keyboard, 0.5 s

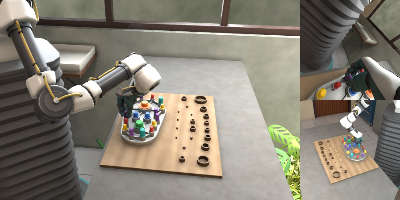R -89 617 955, -3 100 4, -64 -5 76, 3, tips 13 38 124, 24 57 126, 5 56 124, -10 43 55, -22 42 51. Base. Camera 687, 0 50 86, 100 0 0

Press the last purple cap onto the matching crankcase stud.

> d1 r13 w1 x3 thumb 1 0 0
